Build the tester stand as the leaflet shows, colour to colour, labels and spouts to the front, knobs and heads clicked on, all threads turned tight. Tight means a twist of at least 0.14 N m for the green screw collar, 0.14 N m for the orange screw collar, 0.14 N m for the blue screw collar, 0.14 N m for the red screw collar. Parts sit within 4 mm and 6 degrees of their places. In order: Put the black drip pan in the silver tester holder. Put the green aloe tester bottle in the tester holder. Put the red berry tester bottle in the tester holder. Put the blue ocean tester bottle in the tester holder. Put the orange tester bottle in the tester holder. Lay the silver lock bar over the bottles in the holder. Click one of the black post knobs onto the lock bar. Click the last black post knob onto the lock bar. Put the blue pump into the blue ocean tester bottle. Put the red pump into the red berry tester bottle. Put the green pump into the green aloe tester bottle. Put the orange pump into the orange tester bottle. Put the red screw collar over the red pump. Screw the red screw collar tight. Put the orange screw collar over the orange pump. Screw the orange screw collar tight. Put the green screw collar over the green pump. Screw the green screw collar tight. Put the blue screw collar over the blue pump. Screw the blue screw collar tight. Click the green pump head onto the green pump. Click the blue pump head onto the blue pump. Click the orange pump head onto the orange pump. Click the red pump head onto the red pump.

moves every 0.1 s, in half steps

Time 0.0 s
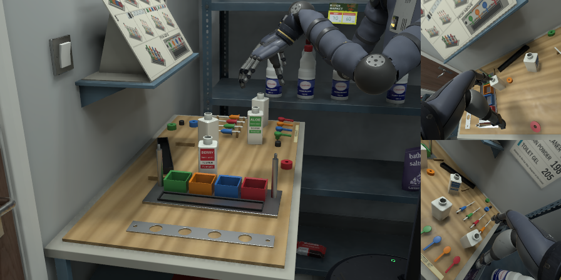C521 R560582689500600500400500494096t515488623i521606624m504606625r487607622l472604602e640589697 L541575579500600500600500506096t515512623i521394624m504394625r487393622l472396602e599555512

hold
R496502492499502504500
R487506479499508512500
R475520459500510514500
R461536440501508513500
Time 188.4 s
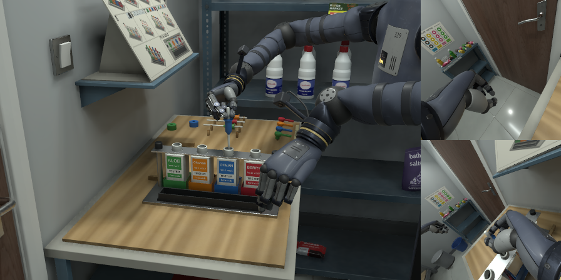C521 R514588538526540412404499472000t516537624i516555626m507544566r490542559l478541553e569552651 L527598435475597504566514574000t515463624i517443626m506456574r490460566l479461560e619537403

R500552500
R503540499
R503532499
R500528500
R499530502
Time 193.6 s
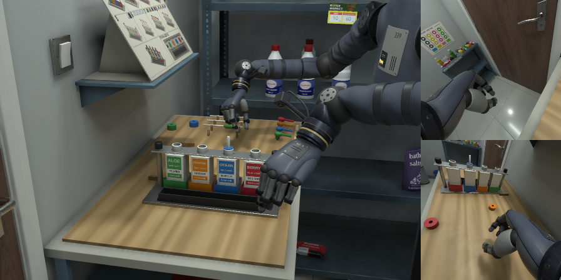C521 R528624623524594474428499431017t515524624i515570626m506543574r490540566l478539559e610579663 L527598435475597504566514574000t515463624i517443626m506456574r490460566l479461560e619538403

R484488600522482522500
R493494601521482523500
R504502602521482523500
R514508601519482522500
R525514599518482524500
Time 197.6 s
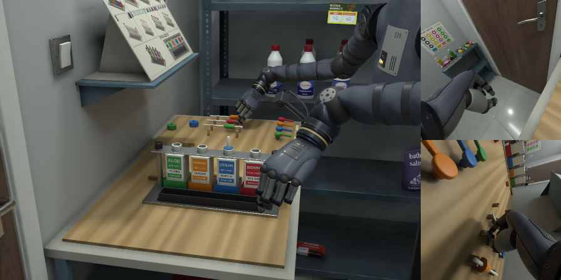C521 R532640685445582513478500402000t515538624i516559625m507544572r490540564l479540557e626581665 L527598435475597504566514574000t515463624i517443626m506456574r490460566l479461560e619538403

Rm500500497r500500497l500500498
R501498498m500500497l500500498
Rm500500497r500501498l500501498
hold
Rt501505499i501497499m500500498r500501498
Rr500501498
Rt501506499i501496499m500500498l500500499
hold
Ri500495499r500501499l500501499
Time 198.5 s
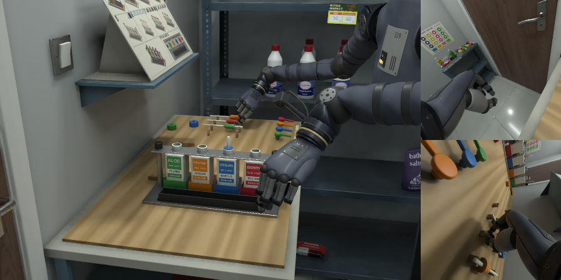C521 R532639685445582513478500402000t515539624i516559625m507544566r490542559l478540554e626581665 L527598435475597504566514574000t515463624i517443626m506456574r490460566l479461560e619538403

Rt501506498m500500499
Rt501507497i501494498m500500499r500501499l500501499
Rt501508497i501493498m500501498r500500499
Rl500500499
Rt501509498i501493498r500500498
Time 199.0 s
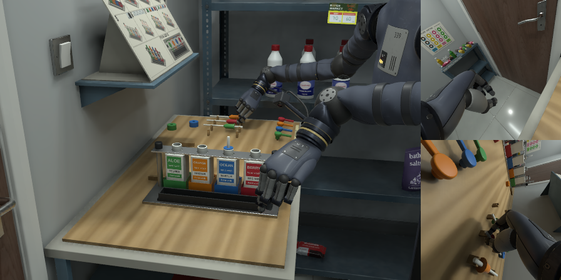C521 R532639685445582513478500402000t515539624i516558625m507545564r490542558l478541552e626581665 L527598435475597504566514574000t515463624i517443626m506456574r490460566l479461560e619538403

Rt501508498i501494498m500500499l500500499
Rt501505499i500497499m500499500r499500500l501500500
Rm500499502r500500502l501500501
hold
Ri501496499m500500502
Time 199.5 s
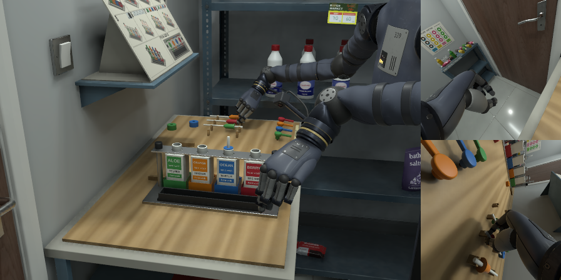C521 R532639685445582513478500402000t514539624i516559625m507544565r490542558l479541553e626581665 L527598435475597504566514574000t515463624i517443626m506456574r490460566l479461560e619538403

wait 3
Rm500500501r500499501l500499501
hold
hold
Rt502506498i500495498
Rm500500499
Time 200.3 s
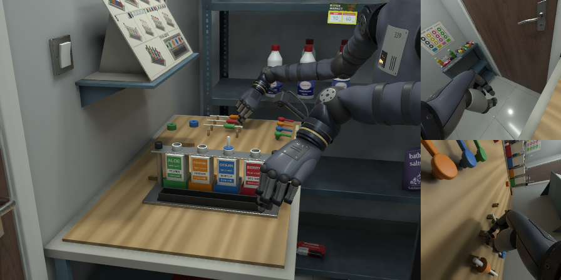C521 R532639685445582513478500402000t514539624i516559625m507544567r490541559l478540554e626581665 L527598435475597504566514574000t515463624i517443626m506456574r490460566l479461560e619538403

Ri501494498r500501499
Rt502507498i501494498l500501499
Rt502508497i501493498m500500498r499501498l500501498
Rt502510497i501492498
Rt502511496i501491497m500501498r500501498
Ri501490497m500501498l500501499
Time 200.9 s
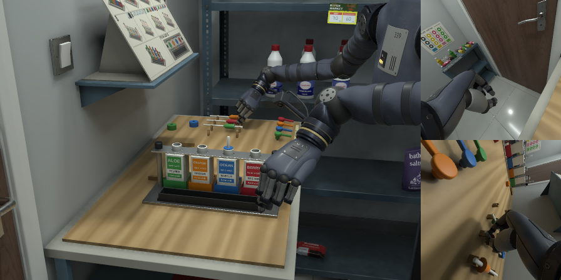C521 R532639685445582513478500402000t515539624i516558625m507545564r490542557l478541552e626581665 L527598435475597504566514574000t515463624i517443626m506456574r490460566l479461560e619538403

hold
hold
hold
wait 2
R501492498497500493500
R502482497496500485500
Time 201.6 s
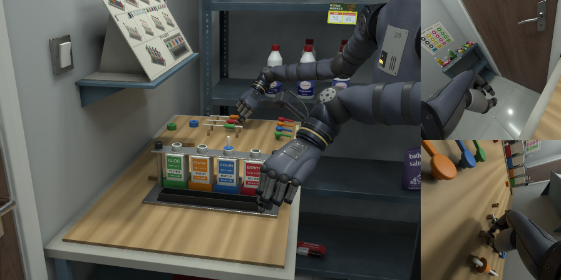C521 R532639685446583512478500402000t514539624i516558625m507545563r490543556l478542551e626580665 L527598435475597504566514574000t515463624i517443626m506456574r490460566l479461560e619538403

R503470499494500477500
R501464498494500469500
R497460501493500467500t502509497i501491497
R496460502493500464500t502506499i501495498
R492460504491500463500t501504499i500496499m500499501r500499501l501499501
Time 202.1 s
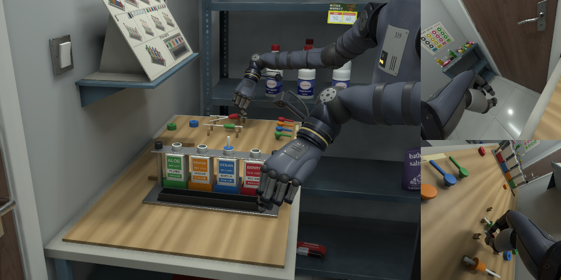C521 R533630685472596507478500402000t515539624i516558625m507545563r490543556l478542551e616571669 L527598435475597504566514574000t515463624i517443626m506456574r490460566l479461560e619538403

R489460502491500463500m500499502
R486460503493500464500m500499503r500499502l501499502
R486460503493500464500
R490456501492500468500i501495498
R496454495494500472500t501506498i501494498
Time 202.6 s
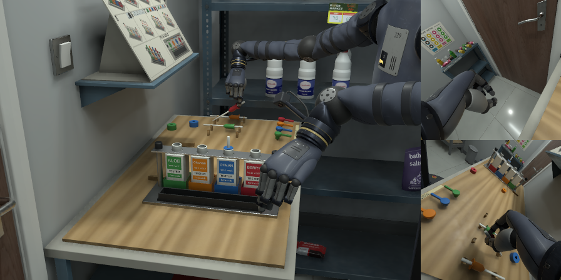C521 R531619685505600498478500402000t515539624i516558625m507544566r490542559l479541553e593563665 L527598435475597504566514574000t515463624i517443626m506456574r490460566l479461560e619538403

R503460471496504481500t501505498i501495498
R504464443497508486500t501505499i501496499
R508466426498510489500
R504464411496512488500t501506498i501494498
R499464401494514487500t501508498i501493498m500500499r499500499l500500499e535512509
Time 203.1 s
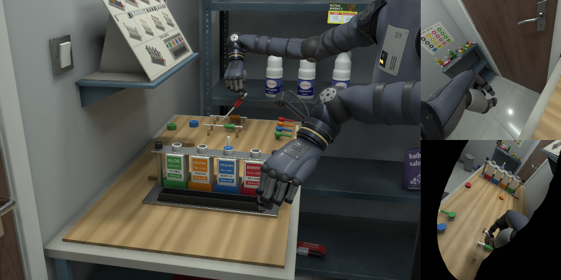C521 R533609669520598495471501404000t515539624i516558625m507544566r490542559l479541553e599566667 L528598435475597504566514574000t515463624i517443626m506456574r490460566l479461560e619538403

R498464398493514486500t501508497i501491497m500500498r499501498e524508507
R498464398492516487500t501509497i501491497l500501498
R497466397492516487500t501510496i501490496m500501498
R497468397492514487500
R496468398492514487500r500500499
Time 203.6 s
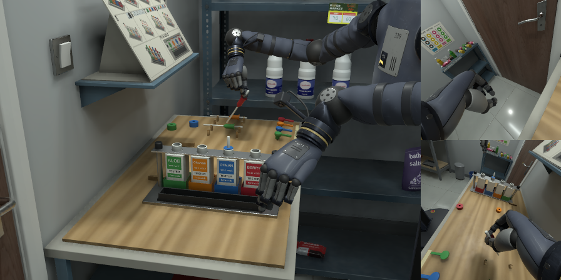C521 R533599641531594486458501409000t515539624i516557625m507545564r490543557l478542551e602569667 L528598435475597504566514574000t515463624i517443626m506456574r490460566l479461560e619538403

R496470398492516487500
R494472397490516486500t501509497i501492497
R494474397490516486500t501510497i502491497
R491476398490516486500t501506498i501494498
R491478398490516486500t501505499i501495499
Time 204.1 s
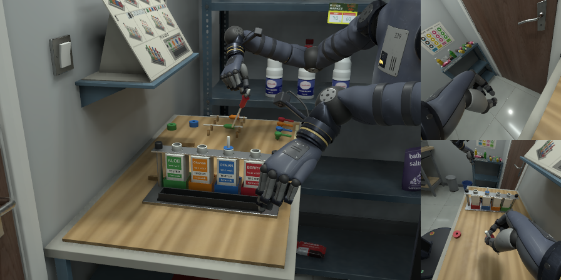C521 R532592612540588474445500416000t515539624i516558625m507545563r490543556l478542551e596574661 L527598435475597504566514574000t515463624i517443626m506456574r490460566l479461560e619538403

R493478399490518486500t500504499i500496499m500499501r500500501l501499501
R493476399489518488500m499499502r500500502l501499502
R496476398487516487500r500499502
R496476398487516487500t501505498m500500502
R497474400489518488500t501505499r500500501
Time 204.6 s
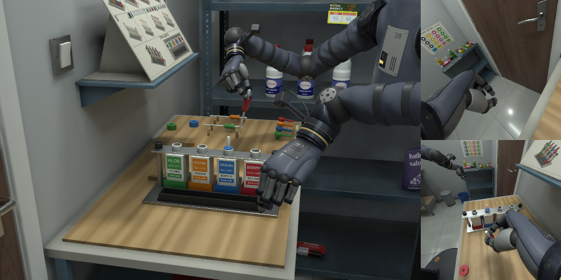C521 R530585583546579459433500426000t515539624i516558625m506544565r490542558l479541553e589580652 L527598435475597504566514574000t515463624i517443626m506456574r490460566l479461560e619538403

R499472401488518489500r500500501l500500501
R502470400486516488500i501495498
R504470400486516488500t501507498i501493498
R503470401487518491500t501505499i501496499r500500499l501500499
R503472401487518491500t500505498
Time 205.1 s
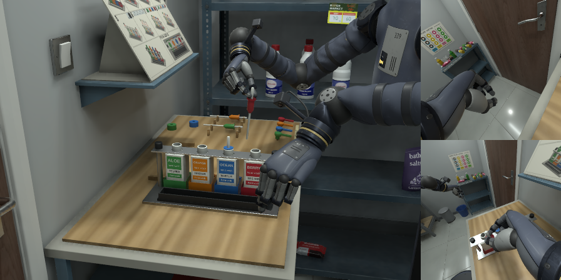C521 R531576555546568443422500437000t515539625i516558625m507544566r490542559l478541554e581585641 L527598435475597504566514574000t515463624i517443626m506456574r490460566l479461560e619538403

R505474402485516490500i501495498
R504478414487514491500t501507498i501493498
R504490436490514493500t501508497i501492497m500500499r500501499
R503500459492510494500t501507498i501494498m500500498r500501498l500501499
R501502484t501505498
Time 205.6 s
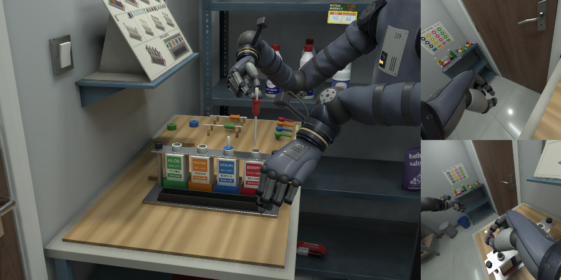C521 R532572534543558431415500447000t515539624i516558625m507545565r490543558l479541553e577590630 L527598434475597504566514574000t515463624i517443626m506456574r490460566l479461560e619538403

Rt500504499i500496499r499500500
Rt501504499m500500501r500499501l500499501
Rr500499502
Rm500500502
hold
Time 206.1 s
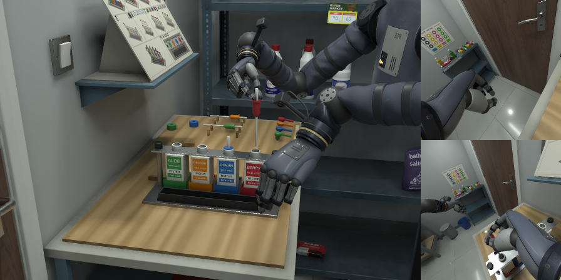C521 R531572534543557430415500448000t515539624i516558625m507544566r490542559l478541553e577590629 L527598435475597504566514574000t515463624i517443626m506456574r490460566l479461560e619538403

hold
hold
R500502500503500502500
R501506498505500503500
R503518499
R502534501
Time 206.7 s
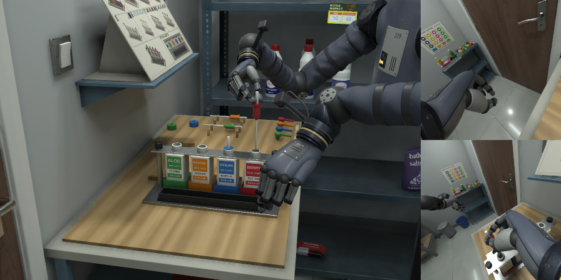C521 R532575534542559432415500448000t515539624i516558625m507544566r490542559l478541553e578590630 L527598435475597504566514574000t515463624i517443626m506456574r490460566l479461560e619538403

R500552500
R500566500
R500572500
R500568500
R500552500
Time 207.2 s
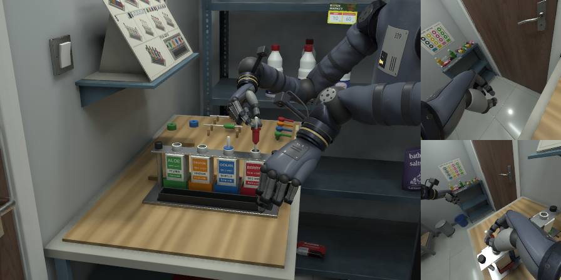C521 R532593534543559432415500447000t515539624i516558625m507544566r490542559l478541553e585596630 L527598435475597504566514574000t515463624i517443626m506456574r490460566l479461560e619538403

R500538500t500504499l501500501
R502530501
R502528501
R500532500
R500532500
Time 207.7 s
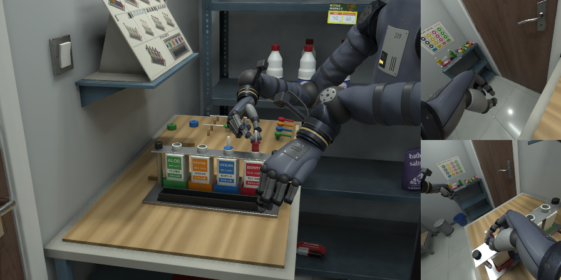C521 R532602534542559431415500448000t515539625i516558625m507544566r490542559l479541554e589599630 L527598435475597504566514574000t515463624i517443626m506456574r490460566l479461560e619538403

R500528500
R500522500
R500514500
R500508500
hold
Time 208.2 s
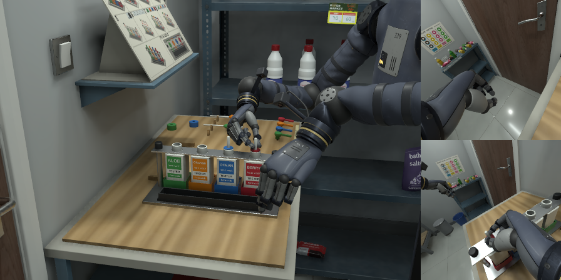C521 R532606534542559431415500448000t515539625i516558625m507544566r490542559l479541554e591600629 L527598435475597504566514574000t515463624i517443626m506456574r490460566l479461560e619538403

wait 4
Rt500502499i500498499
R499498502t499500500i500499500
Rt500498500i500502500
R498496506t500497500i499503500
R492486523503498502500t501496500i500504500
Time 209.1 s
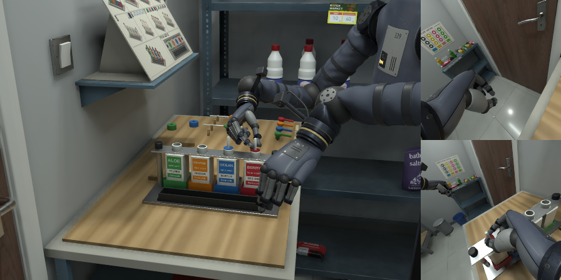C521 R531605535542560432415500447001t514536625i516560625m507545566r490542559l479541554e591600630 L527598435475597504566514574000t515463624i517443626m506456574r490460566l479461560e619538403

R484478545508496506500t500490500i499508500m500500502r500500502l500500501
R489486567517490511500t500489500i499509500m500498504r500500503l500498503
R498500585523484516500t500491500i499506500m499499505r500501503
R507508594526482519500i500503500m499500505r500500502l501498503
R510512596526484519500m499500502r500500502l500500502
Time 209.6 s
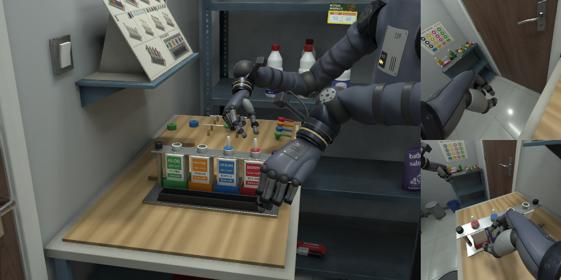C521 R530605557540577450422500438016t515525625i515569625m506543572r490542562l479538557e590592641 L527598435475597504566514574000t515463624i517443626m506456574r490460566l479461560e619538403

R512516597524484521500m500500502r500500502
R512518597524482521500m500500502r500500502l500500501
R510520596524482521500l501500502
R509518598522482522500r500499501
R509520598522482522500
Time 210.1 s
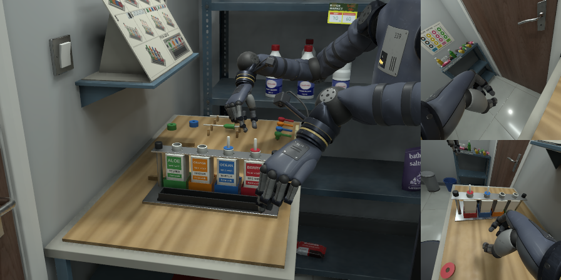C521 R532610585528592474433499426017t515524625i515570625m506543574r490541565l479538560e598582657 L527598435475597504566514574000t515463624i517443626m506456574r490460566l479461560e619538403

R508520597522484524500r500499501
R508520597521484526500r500499501
R508522597519484525500
R506522595519482525500
R505522597519482525500
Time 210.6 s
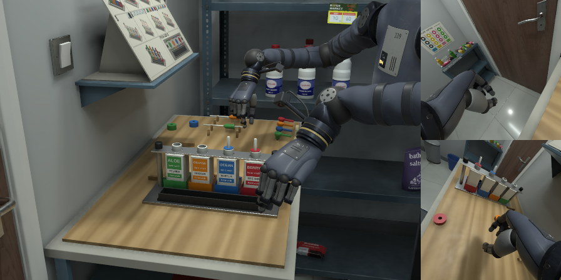C521 R533617612506600495446500416017t515524625i515570625m506543574r490540566l479539560e611572668 L527598435475597504566514574000t515463624i517443626m506456574r490460566l479461560e619538403

R507522598518484527500
R508522597516484527500
R508524597514482529500
R508524597514482529500
R508524597514484529500
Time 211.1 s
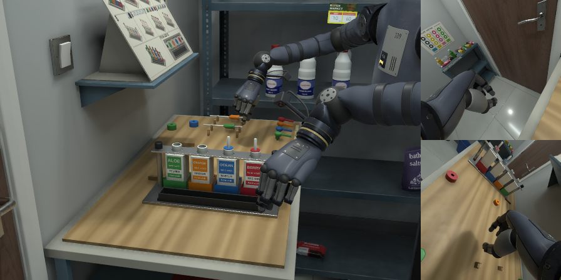C521 R534623640479597508460499408017t515524625i515570625m506543574r490540566l479539560e624558676 L527598435475597504566514574000t515463624i517443626m506456574r490460566l479461560e619538403

R508524597513484531500
R509526595513482531500
R510526593512484529500
R505528585510484528500
R500528572509486526500
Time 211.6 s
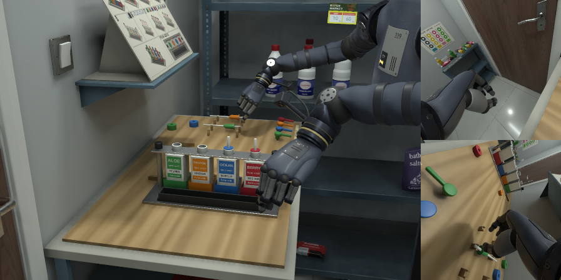C521 R535629665451587512474499403017t515524625i515570625m506543574r490540566l479539560e636565673 L528598435475597504566514574000t515463624i517443626m506456574r490460566l479461560e619538403

R493526546508490520500
R491524521504492512500
R493514507
R497506501502500501500
hold
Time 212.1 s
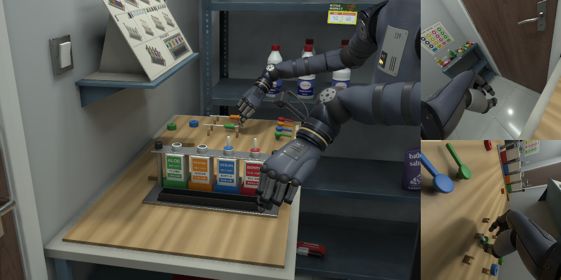C521 R533633669444582512478500402017t515524625i515570625m506543574r490540566l479539560e636572670 L527598435475597504566514574000t515463624i517443626m506456574r490460566l479461560e619538403

hold
R500498500
hold
hold
hold
R491512503t500506500i500496500
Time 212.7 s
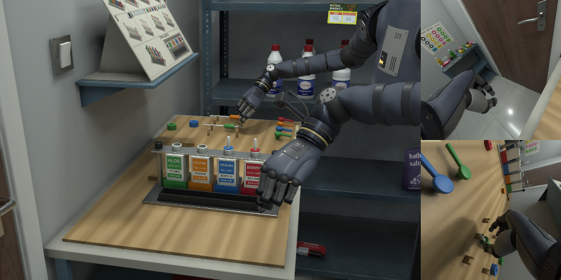C521 R533634669444582512478500402017t515525625i515569625m506543574r490540566l479539560e636572670 L527598435475597504566514574000t515463624i517443626m506456574r490460566l479461560e619538403

R481524504
R479526503t500506500i500496500
R483520503t500505500i500495500
R492514502t500505500
R497506501t500505500i500495500
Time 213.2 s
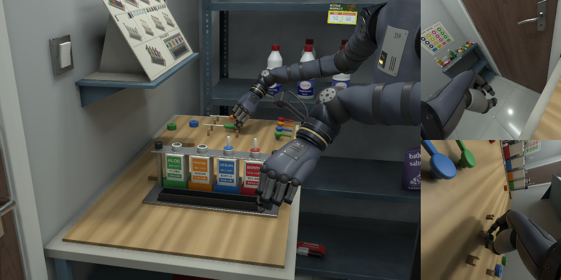C521 R529639670444582512478500402005t515533625i515563625m506543574r490540566l479539560e630577668 L527598435475597504566514574000t515463624i517443626m506456574r490460566l479461560e619538403

Rt500505500i500495500
Rt500505500i500495500
Rt500505500i501495500
Rt500502500i501495500
R500500500t500504499i500497499
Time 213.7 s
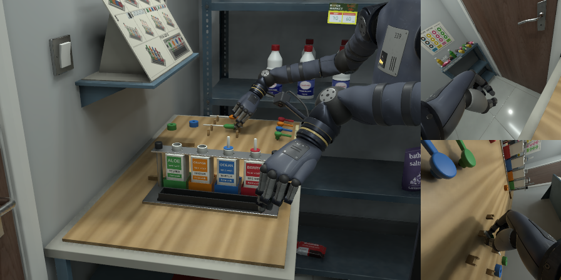C521 R528639670444582512478500402000t515537625i516558626m506543574r490540566l479539560e630577668 L527598435475597504566514574000t515463624i517443626m506456574r490460566l479461560e619538403

Rt501508497i501493497m500500499r500500499l500501498
Rt501513495i501490496m500500497r500500497l500500497
Rt501513495i502489496l501500497
Rt501514495m500500497r500500497l501500497
Rm500500497r500500497
R501498498499500497500m500500497l500500497
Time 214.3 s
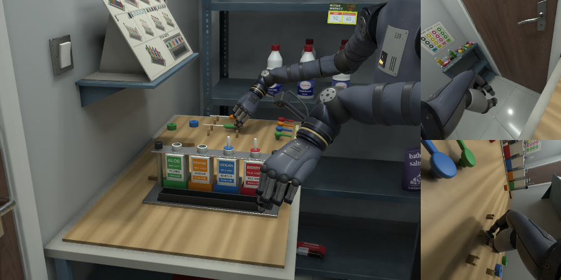C521 R528639670444582512478500402000t515537625i516557625m506544570r490540562l479539556e630577668 L527598435475597504566514574000t515463624i517443626m506456574r490460566l479461560e619538403

R501492498498500492500m500500497r500500497
R501482498497500486500
R501472498494500477500m500500497r500501497l500501498
R500464500491500470500
R499462502492498466500
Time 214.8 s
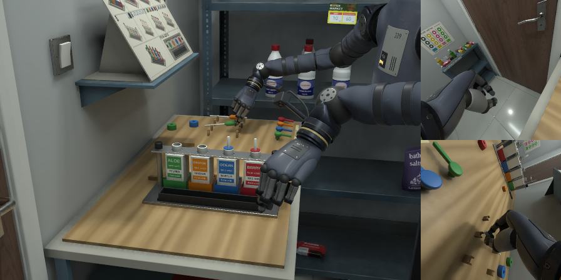C521 R529634670459591509477499403000t515537625i516557625m506544566r490541558l479540553e624571671 L527598435475597504566514574000t515463624i517443626m506456574r490460566l479461560e619538403

R496462499493498464500m500500497r499501498l500501499
R492460502493500464500t501511497i501491497l500501499
R491460503491500463500
R488460504491500463500t502511496i502490496m500501499r500501499l500501499
R481460504493500464500t502512496i502489496m500501499r500502499
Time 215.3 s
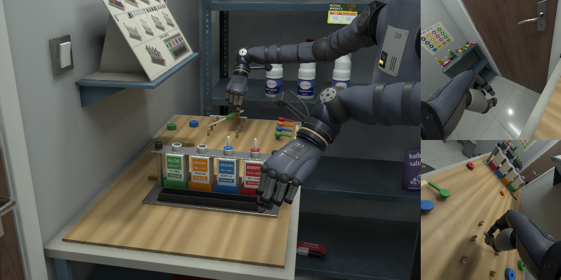C521 R529624671493600501478499402000t515539625i516557625m506544563r490542556l478541551e607567669 L527598435475597504566514574000t515463624i517443626m506456574r490460566l479461560e619538403

R476452503492500468500
R472448498494504472500
R477456480496516481500
R483466460497528486500
R491476453496534488500
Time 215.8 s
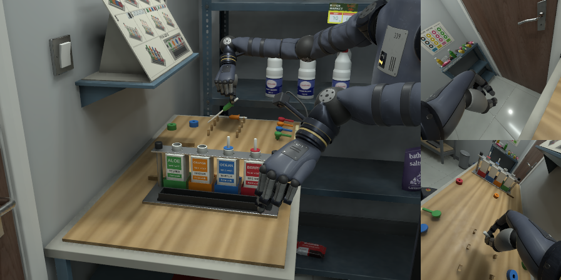C521 R523612666515599495467500406000t515539624i516557625m506545563r490543556l478542551e593564665 L527598435475597504566514574000t515463624i517443626m506456574r490460566l479461560e619538403

R492480451495536489500
R492484451493536488500e530500513
R492484451492536490500
R494484451492536490500
R494486451491536492500
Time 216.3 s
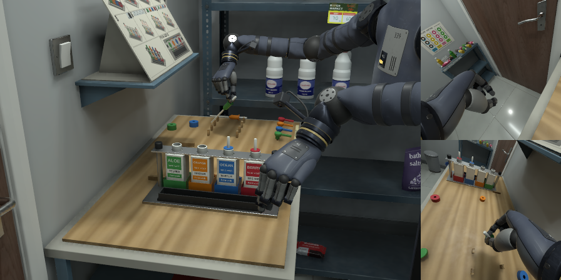C521 R521607652522596483437501422000t515539624i516557625m506545563r490543556l478542551e601565668 L527598435475597504566514574000t515463624i517443626m506456574r490460566l479461560e619538403

R494486451491536492500
R494484451490536493500
R493484450488534492500
R493484450488534492500
R491484448489536495500
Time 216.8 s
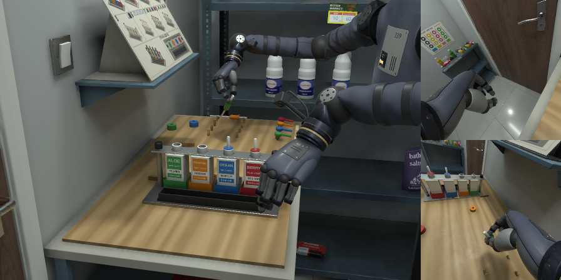C521 R520603638521592467415500447000t515539624i516557625m506545563r490543556l478542551e607565671 L527598435475597504566514574000t515463624i517443626m506456574r490460566l479461560e619538403

R491482446489536495500
R489480445489536495500
R487480443486536496500
R487478441486536496500
R483478438488534497500
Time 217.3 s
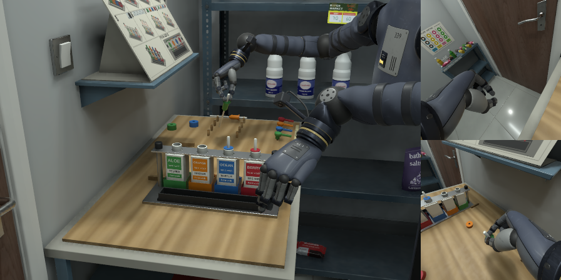C521 R516597622511587451402501479000t515539624i516557625m506545563r490543556l478542551e611564672 L527598435475597504566514574000t515463624i517443626m506456574r490460566l479461560e619538403

R480474436488534499500
R479472431488536499500
R474468427487536501500
R471468425487536501500
R467470423487536501500
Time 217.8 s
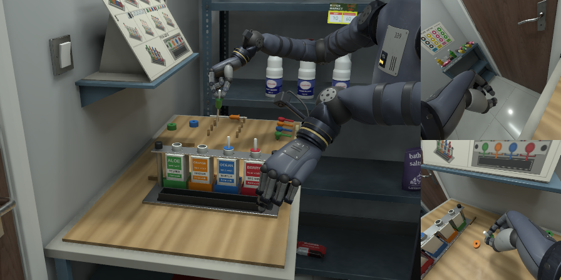C521 R509589602493581441401500512000t515539624i516557625m506545563r490543556l478542551e605569668 L527598435475597504566514574000t515463624i517443626m506456574r490460566l479461560e619538403

R466472422486536503500
R464472421486536503500
R461472421488536504500
R461472418489536505500
R461472418488536507500
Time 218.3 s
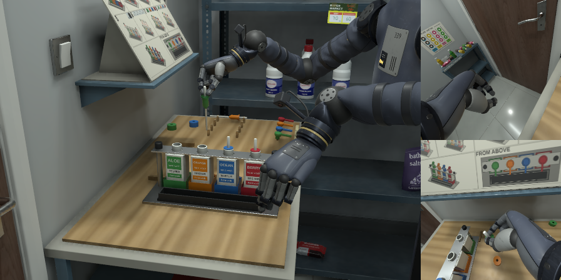C521 R498581580470572438410501544000t515539624i516557625m506545563r490543556l478542551e587583649 L527598435475597504566514574000t515463624i517443626m506456574r490460566l479461560e619538403

R459474417490536508500t503512496i501490497
R459476417490536508500
R459476417490536508500
R460478420492536509500e448500391
R463482425493536510500e455492398
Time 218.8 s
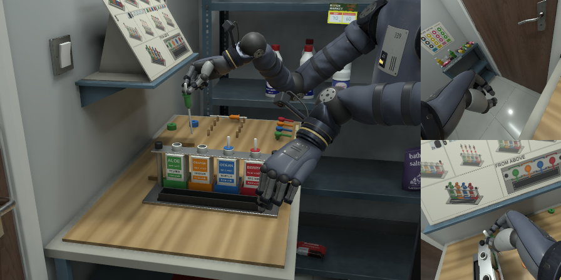C521 R485574557445564446430501571000t516539624i516557626m506545563r490543556l478542551e571588619 L527598435475597504566514574000t515463624i517443626m506456574r490460566l479461560e619538403

R470486434493534510500
R479492452494528508500
R488500471496520507500
R493502488498510503500
R498502499
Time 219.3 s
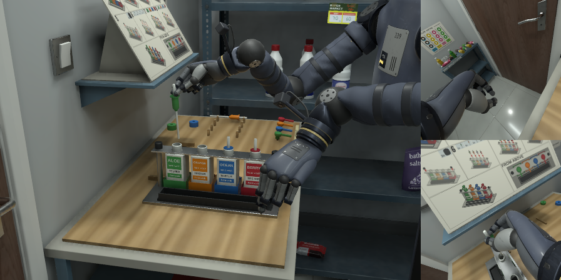C521 R479572546430557457448500585000t516539624i516557626m506545563r490543556l478542551e566587601 L527598434475597504566514574000t515463624i517443626m506456574r490460566l479461560e619538403

hold
hold
hold
R503504499497500505500
R503510499493500507500t501511496i502489496
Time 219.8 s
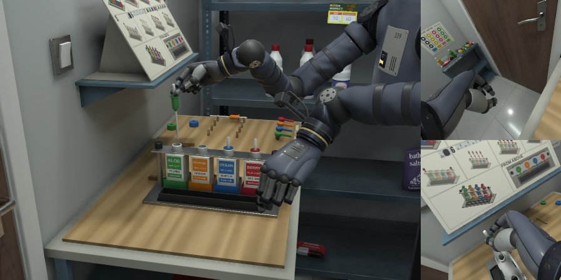C521 R480572546429556456448500585000t516539624i516557626m506545563r490543556l478542551e567588602 L527598435475597504566514574000t515463624i517443626m506456574r490460566l479461560e619538403

R502524501494500506500
R501538503
R499556502e521518512
R500568500e523520513
R500570500e524522511
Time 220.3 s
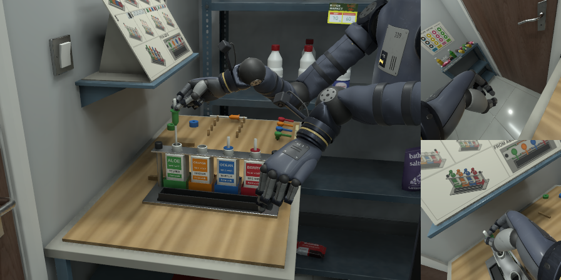C521 R480584546428553455448501585000t516539624i516557625m506545563r490543556l478542551e572593604 L527598435475597504566514574000t515463624i517443626m506456574r490460566l479461560e619538403

R502568501e523520506
R502552501e518516505
R502540501e512510503
R500530500
R500528500
